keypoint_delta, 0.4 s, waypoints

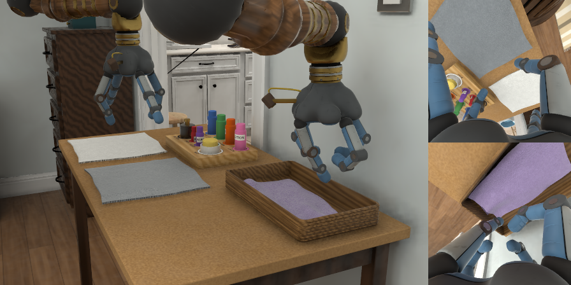R 215 309 870, 5 100 -3, 91 -4 42, 15, tips 0 0 179, 34 0 132, 0 34 132, -34 0 133. L -215 266 1208, 0 100 0, -82 0 -58, 95, tips 0 57 179, 146 0 157, 0 -57 179, -144 0 159. Base. Camera 408, 0 27 96, 100 0 0

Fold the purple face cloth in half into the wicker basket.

R514498503452493503460505506i500500499m500500500r500500500 L500500501497500497504500502t500499500m500501500r497500498 B500500500
